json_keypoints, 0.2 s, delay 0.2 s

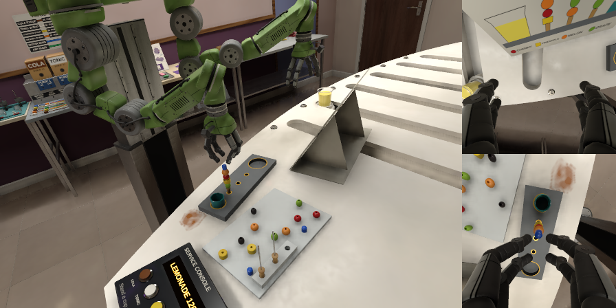R 407 -80 156, 0 0 -100, -98 -20 0, 22, tips 18 -19 147, 18 19 147, -18 19 146, -18 -19 147. L 447 442 241, 0 0 -100, -28 -96 0, 126, tips 18 74 147, 18 -74 147, -18 -74 147, -18 74 147. Base. Camera 881 -604 595, -55 65 -52, 80 58 -14
{"right": {"points": [407.6, -80.3, 275.7, 427.9, -75.9, 155.6, 387.0, -84.2, 155.7], "thumb": [18.4, -18.7, 146.7], "index": [18.4, 19.1, 146.7], "middle": [-18.4, 18.6, 146.3], "ring": [-18.4, -19.3, 146.7]}, "left": {"points": [447.4, 442.0, 361.4, 427.1, 372.0, 241.4, 467.9, 512.3, 241.5], "thumb": [18.4, 74.0, 146.6], "index": [18.4, -74.1, 146.5], "middle": [-18.4, -74.1, 146.5], "ring": [-18.4, 74.1, 146.5]}, "base": [0.0, 0.0, 0.000]}

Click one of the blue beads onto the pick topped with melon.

{"right": {"points": [406.3, -78.8, 273.5, 420.6, -75.8, 153.4, 391.6, -81.7, 153.5], "thumb": [18.4, -11.5, 146.7], "index": [18.4, 12.3, 146.7], "middle": [-18.4, 13.2, 146.3], "ring": [-18.4, -11.9, 146.8]}, "left": {"points": [447.2, 442.0, 361.4, 427.0, 372.0, 241.3, 467.8, 512.3, 241.6]}, "base": [0.0, -0.1, 0.000]}
